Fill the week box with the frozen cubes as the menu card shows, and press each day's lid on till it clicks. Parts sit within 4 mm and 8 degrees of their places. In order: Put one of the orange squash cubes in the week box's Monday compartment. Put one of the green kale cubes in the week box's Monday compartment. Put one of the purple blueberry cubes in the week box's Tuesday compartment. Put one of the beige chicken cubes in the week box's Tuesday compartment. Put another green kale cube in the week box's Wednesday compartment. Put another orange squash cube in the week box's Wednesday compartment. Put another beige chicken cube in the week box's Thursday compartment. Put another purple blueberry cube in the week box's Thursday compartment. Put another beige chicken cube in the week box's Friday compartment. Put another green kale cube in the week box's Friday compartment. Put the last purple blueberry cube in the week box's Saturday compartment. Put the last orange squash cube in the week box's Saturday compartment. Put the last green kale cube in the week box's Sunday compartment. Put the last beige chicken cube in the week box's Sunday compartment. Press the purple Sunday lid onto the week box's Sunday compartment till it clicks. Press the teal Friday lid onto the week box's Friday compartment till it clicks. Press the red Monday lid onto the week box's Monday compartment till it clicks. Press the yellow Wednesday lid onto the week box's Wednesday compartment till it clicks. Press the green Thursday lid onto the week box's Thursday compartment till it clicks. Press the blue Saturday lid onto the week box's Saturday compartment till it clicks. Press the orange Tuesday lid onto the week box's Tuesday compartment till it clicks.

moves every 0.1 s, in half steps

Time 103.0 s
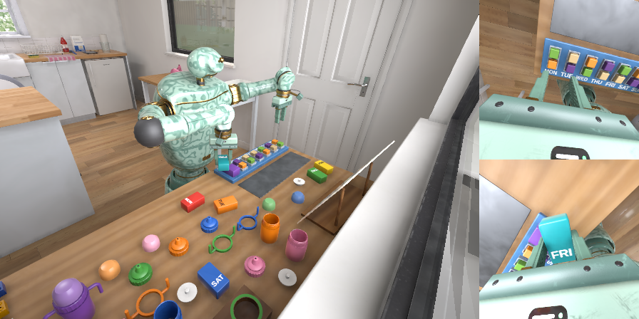C531 R487632460500600500401500486044e439573411 L556610531501600500433501426039e565575600

R576500579501444498500
R576500579500444500500
R578500580501444498500
R576502576501448498500
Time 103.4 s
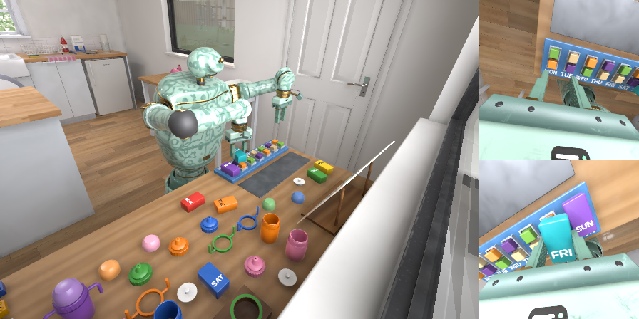C531 R505632479499600500418499443044e461571423 L556610531501600500433501426039e565575600

R562508563501460498500
R547514550501472498500
R526512527501484498500
R509504508
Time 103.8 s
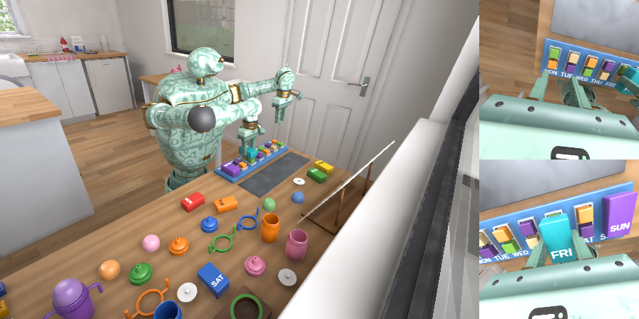C531 R515634490499600500433500426044e472571433 L556610532501600500433501426039e565575600

hold
hold
R502518501500502500500
R504536500
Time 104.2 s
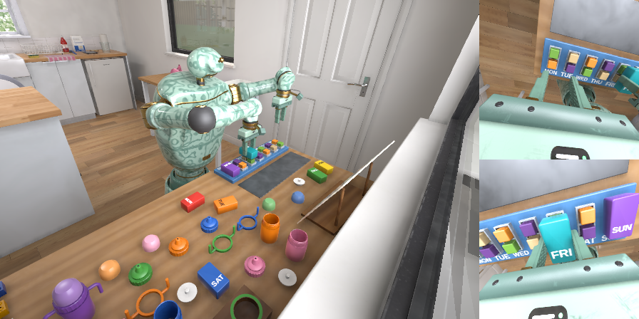C531 R516636490500600500433500426044e472572433 L556610532501600500433500426039e565575600

R503538499
R500530500
R499528502
R499526502
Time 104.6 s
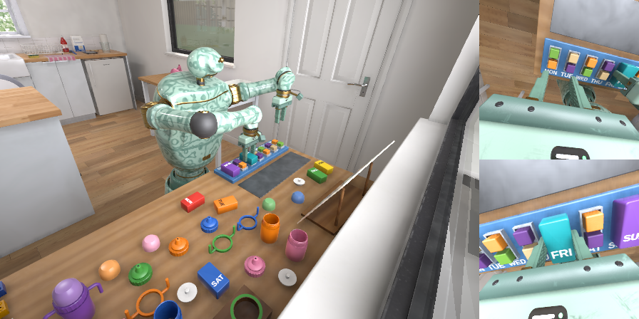C531 R516644490500600500433500426044e473577433 L556610531501600500433501426039e565575600

R500524500
R500522500
R500524500
hold
